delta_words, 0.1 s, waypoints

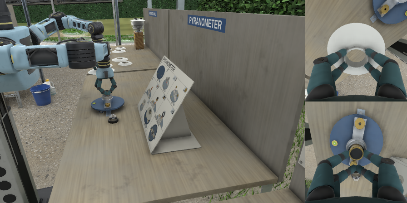R -246 404 1042, -1 100 -1, 94 1 33, 25, tips 18 -20 130, 19 21 131, -19 5 125, -19 -5 125. L -319 332 1275, 0 100 0, -55 0 -84, 40, tips 20 28 130, 19 -28 131, -19 -28 131, -19 28 131. Base. Camera 498, -1 41 91, 100 3 0

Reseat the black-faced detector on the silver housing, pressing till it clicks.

R up 7 close 15t500526489i500460477m500480488r500521487 L right 0 tipaway 0 close 15t499475491i496538483m497538482r496462483 B500501500
